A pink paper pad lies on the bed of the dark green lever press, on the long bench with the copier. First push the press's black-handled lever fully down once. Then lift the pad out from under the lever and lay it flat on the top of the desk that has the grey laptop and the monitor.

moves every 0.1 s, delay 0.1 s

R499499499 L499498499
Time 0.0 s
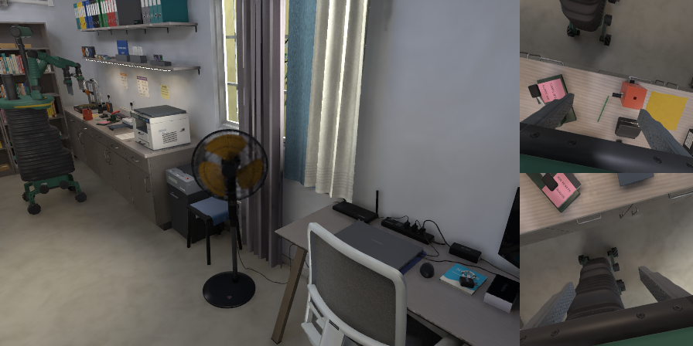C521 R000636999500600500564500423110e000532999 L000639999500600500436500577110e000550999

B502498496
B506492484
B511483469
L505499496 B516475456
B521469445
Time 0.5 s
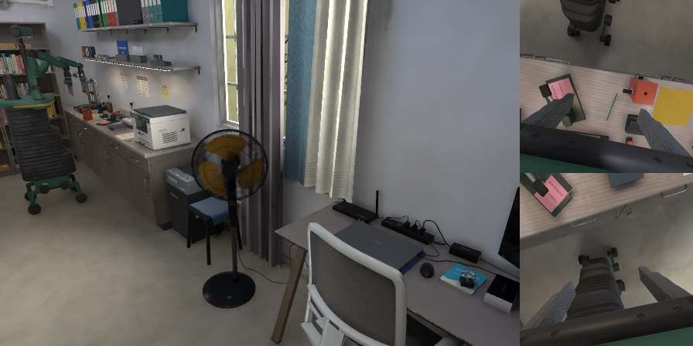C521 R001636999501600499559499419110e000532999 L000639999501600499441501581110e000551999

B523464436
B524461431
B525462430
B524465434
B521468441
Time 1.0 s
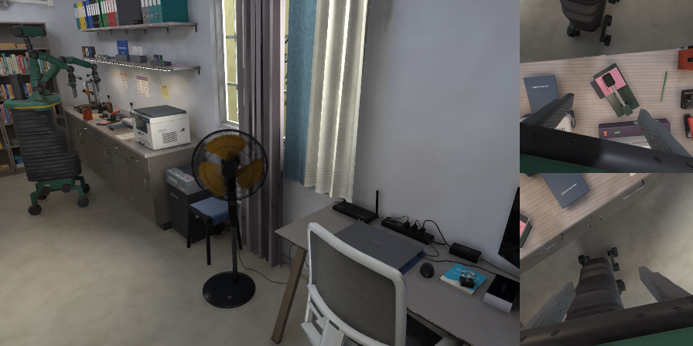C521 R030636999500600500536500407110e000532999 L040639999499600500463500593110e000550999

B517473451
B513481463
B508489478
hold
hold
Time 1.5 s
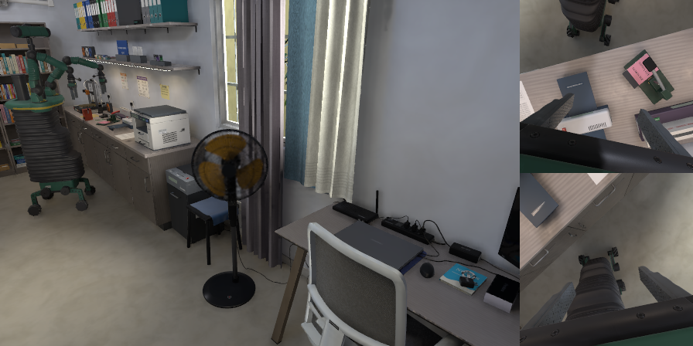C521 R040636999500600501523501403110e000532999 L066638999499600501477499597110e000550999

hold
hold
R501499498
hold
hold
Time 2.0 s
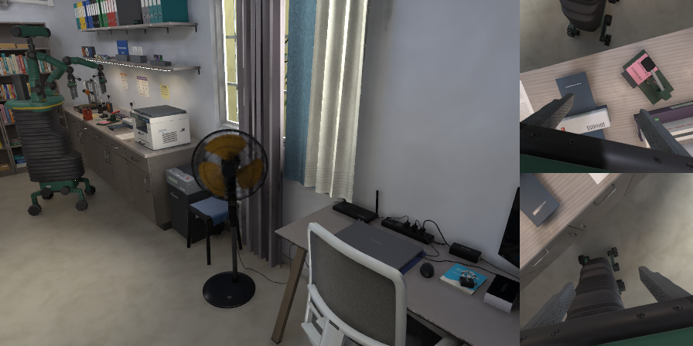C521 R039636999500600500523500403110e000532999 L065639999500600500477500597110e000551999

hold
hold
hold
L496502502500494500460
L493505505500488500460
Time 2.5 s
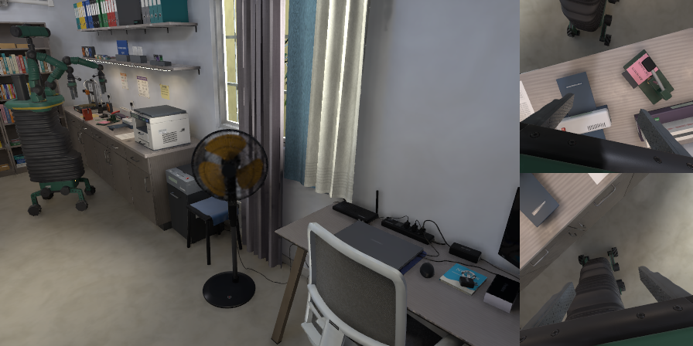C521 R039636999500600500523500403110e000532999 L065639999500600500476500597110e000551999

L489509507500481500460
L486511510500476500460
L484513511500473500460
L484514512500471500460
L484514512500470500460
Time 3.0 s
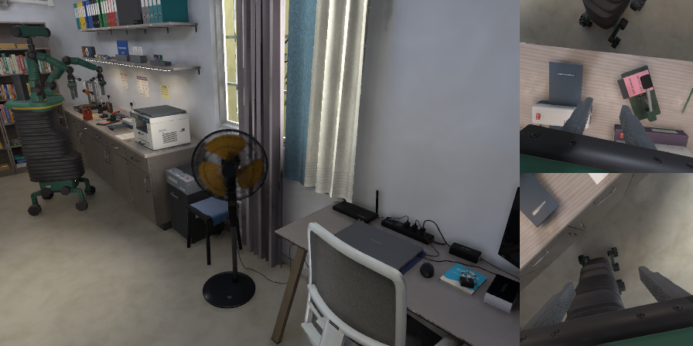C521 R039636999500600500523500403110e000532999 L058645999500600500440500580041e000550999

L484514511500471500466
L484514512501471500500
L484514512501471500500
L483514511500471500500
L484514510500471500500
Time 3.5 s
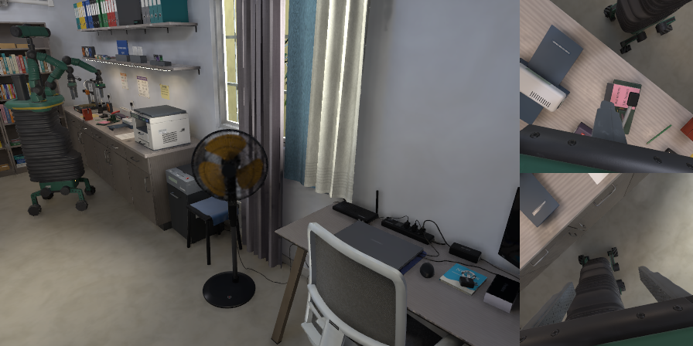C521 R039636999500600500523500403110e000532999 L051654999500600500407500537000e000550999

L485514511500471500500
L486513510501471500500
L486513510501471500500
L487513509500471500500
L487513509500471500500
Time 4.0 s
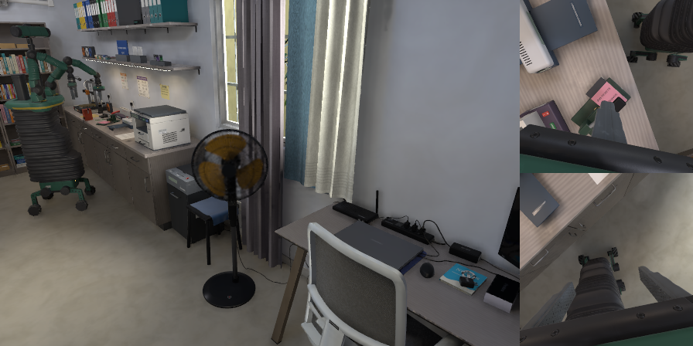C521 R039636999500600500523500403110e000532999 L043662999500600500401500484000e000551999

L488512508501471500500
L489512507501472499500
L489514507500473499500
L486522510500475500500
L483531513500477500500
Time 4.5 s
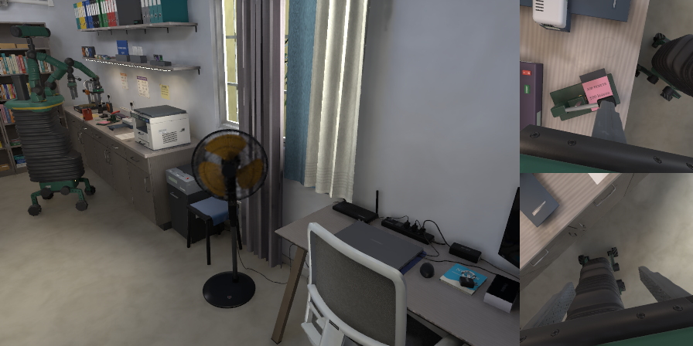C521 R039636999500600500523500403110e000532999 L038670999500600500422500437000e000554999

L484537512500475500500
L488538508501474500500
L491532505501477500500
L494523503501483499500
L497511501501491499500
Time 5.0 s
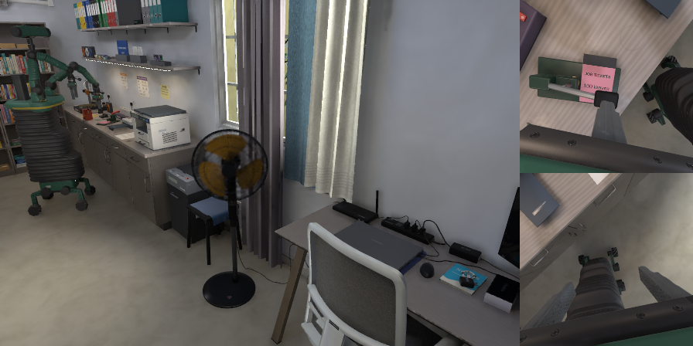C521 R039636999500600500523500403110e000532999 L031689999499600500456499410000e006564999

L498502499500497500500
hold
hold
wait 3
L499497498
L499496497
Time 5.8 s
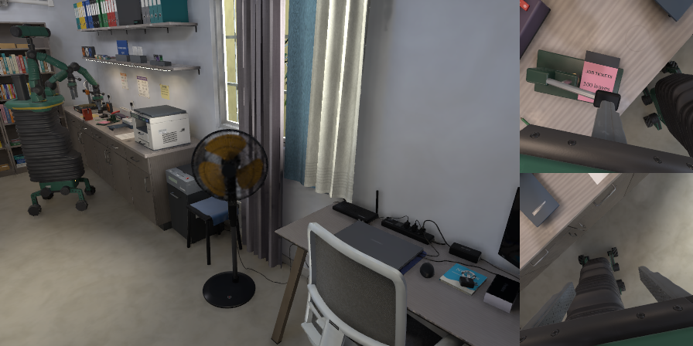C521 R039636999500600500523500403110e000532999 L031691999500600500460500408000e007566999

hold
hold
hold
L500507500
L501516500
L500522498
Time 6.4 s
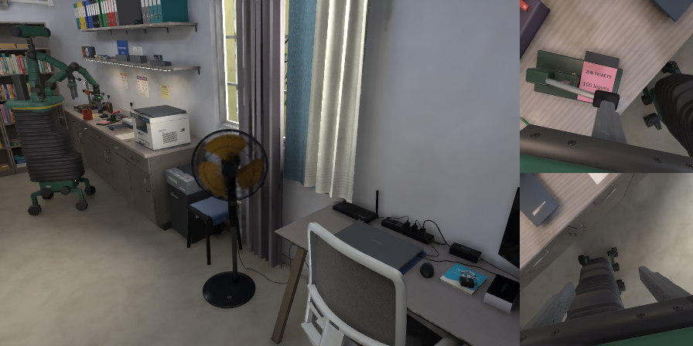C521 R039636999500600500523500403110e000532999 L031691999500600500460500408000e007566999

L499523496501499499500
L497524494
L497526494
L498529495
L498529496
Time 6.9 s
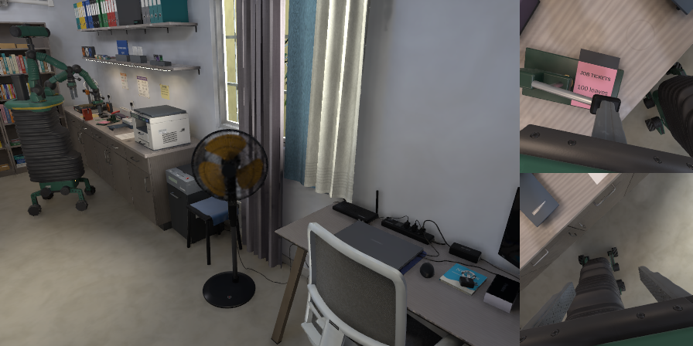C521 R038636999500600500523500403110e000532999 L030703999501600501461501408000e010573999

L499526497
L499523498
L499519498
L499515499
L499512499
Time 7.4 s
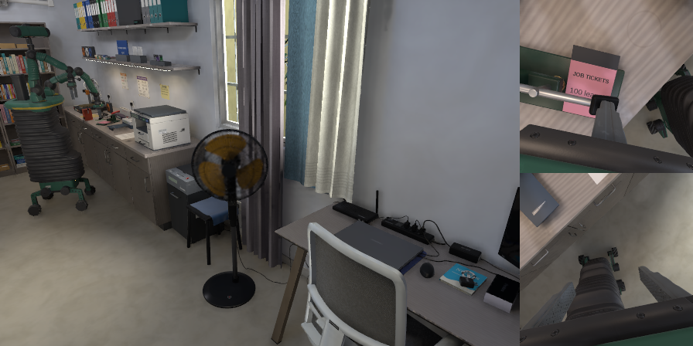C521 R038636999500600500523500403110e000532999 L030713999501600502461502408000e012580999

L499511499
hold
L499510498498500501500
hold
hold
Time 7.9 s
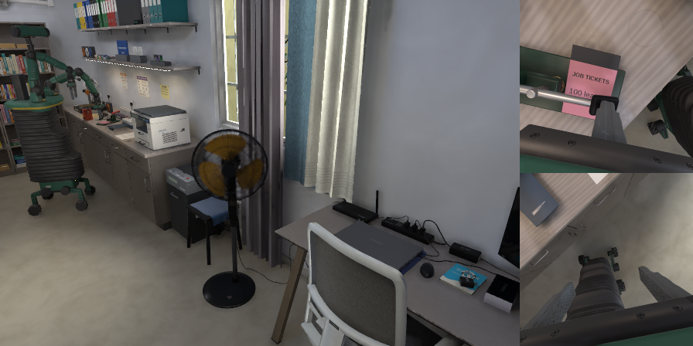C521 R038636999500600500523500403110e000532999 L030714999501600502461502408000e012581999

L499499499
L500488500
L500477501
L501472503
L501470504
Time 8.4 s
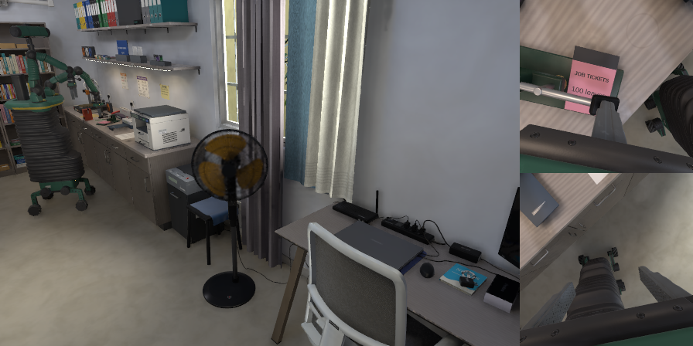C521 R039636999500600500523500403110e000533999 L030708999500600501461501408000e011576999

L503470505499500500540
L510474505500500502540
L519479504502500504540
L528489503503501507540
L533499500503501508540
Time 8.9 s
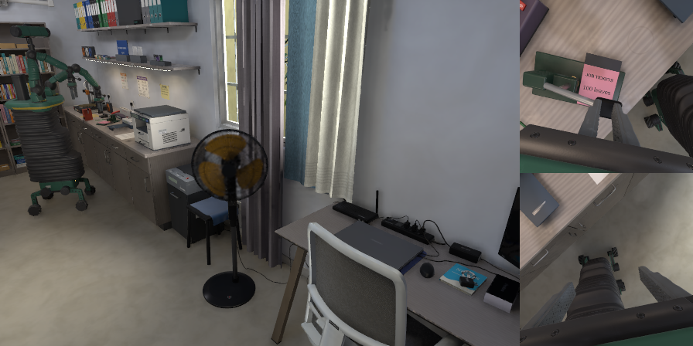C521 R039636999500600500523500403110e000533999 L035694999497600501461500408028e010571999

L530513499504500508540
L523524500504500507540
L512534500503500505539
L504540500
L499542500501500501500
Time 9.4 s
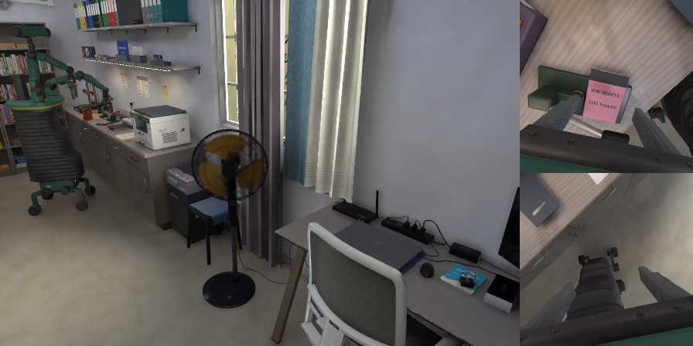C521 R039636999500600500523500403110e000532999 L048703999483598507461500408100e020589999

L498541500501500501500
L498534500501500501500
L499525499
L499512499
L499503499
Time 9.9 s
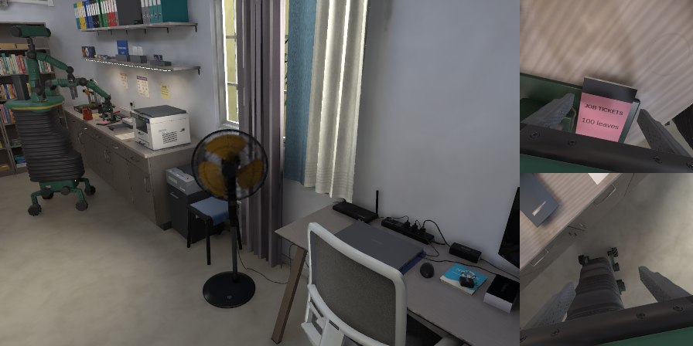C521 R039636999500600500523500403110e000532999 L048722999480598508461499408110e022606999

hold
hold
hold
L500504500
L500510500
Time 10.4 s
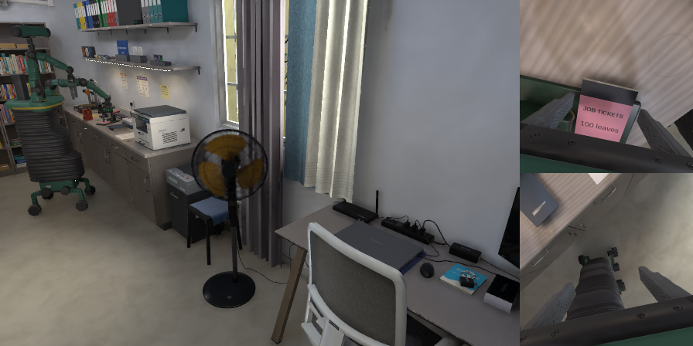C521 R039636999500600500523500403110e000532999 L048723999481598508461500408110e022606999

L499513500
L500512500
L499508499
hold
L499499499
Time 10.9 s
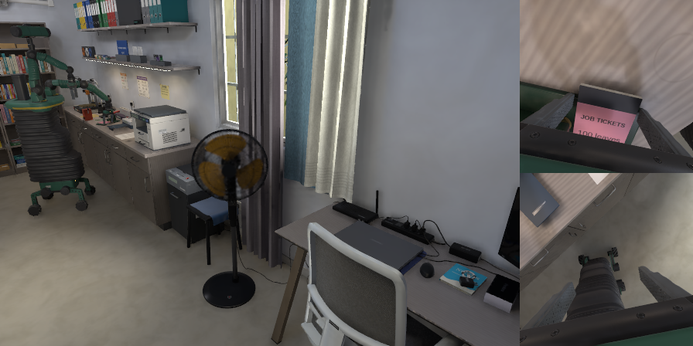C521 R039636999500600500523500403110e000532999 L048730999481598508461500408110e022612999

hold
L499498499501500500460
L499499499501500500460
L500499499500500500460
L499499500500500500490
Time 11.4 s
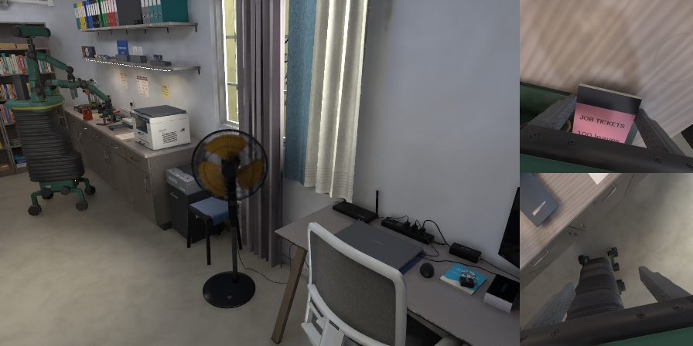C521 R039636999500600500523500403110e000532999 L048730999481598508461500408099e022612999

L499499500500500500490
L499499499500500500490
L499499499
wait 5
Le498498506
Re502500500 Le496496513
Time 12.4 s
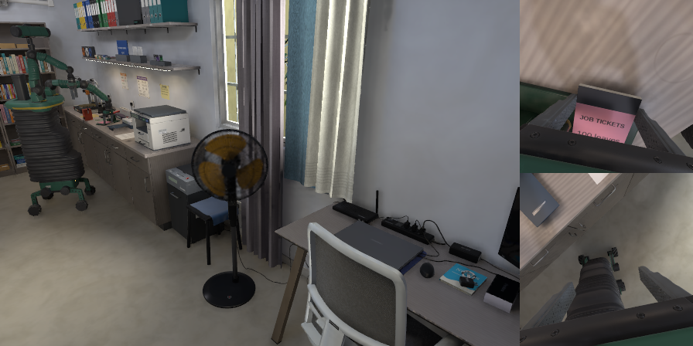C521 R039636999500600500523500403110e000532999 L048730999481598508461500408099e022612999

Le494496515
Re502500500 L500492498e497491509
L500482495e498481505
L498476486e501474494
L494477474e503471481
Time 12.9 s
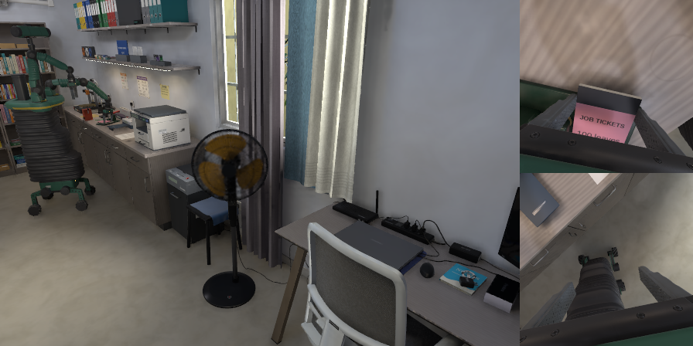C521 R039636999500600500523500403110e000533999 L049726999482598508461501408099e020606999

L491480462
L489484454
L488486450
L487487450
L487483452
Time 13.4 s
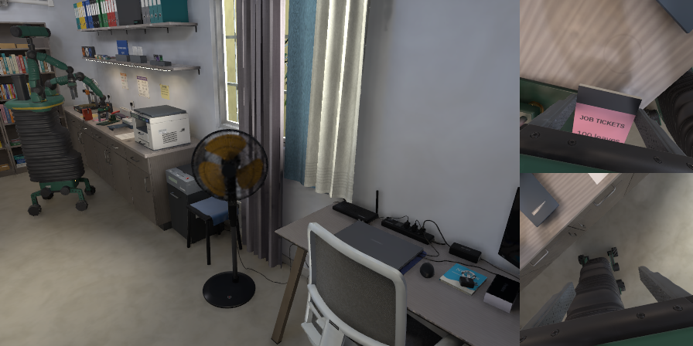C521 R039636999500600500523500403110e000533999 L044718999482598509461501408099e021590999

L487479454
L488473457
L489467460
L490464463
L491464464
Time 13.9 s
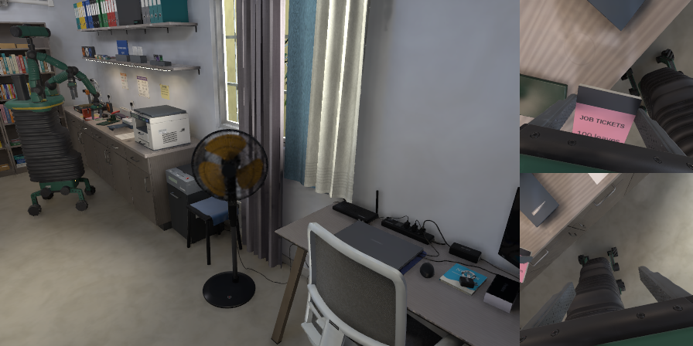C521 R039636999500600500523500403110e000533999 L038705999482598509461501408099e016575999

L491468469
L493475476
L495484486
L498493495
hold
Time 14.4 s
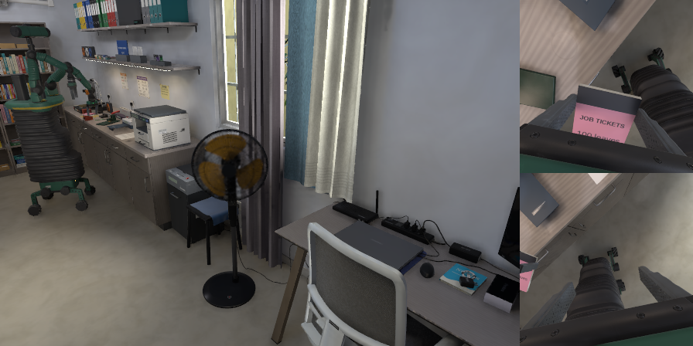C521 R039636999500600500523500403110e000533999 L035692999481598509461501408099e008563999

hold
hold
hold
hold
hold
hold
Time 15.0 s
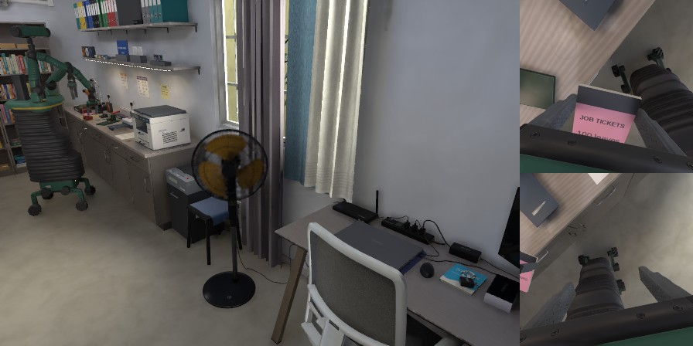C521 R039636999500600500523500403110e000533999 L035693999481598508461500408099e008563999

L499499501
Le501499507
Le500497513
hold
hold
hold
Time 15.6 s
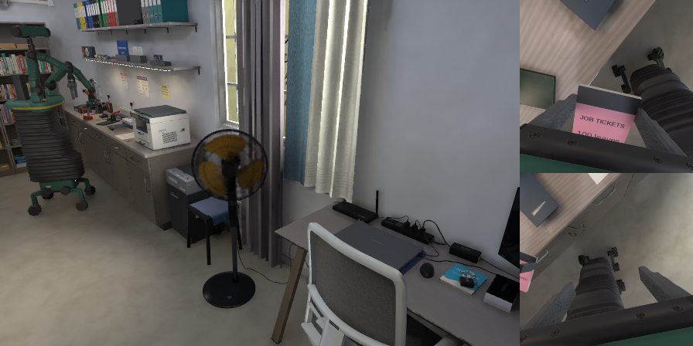C521 R039636999500600500523500403110e000533999 L035693999481598508461500408099e007562999

hold
B501497498
L499498500 B503492495
B506486492
B508480488
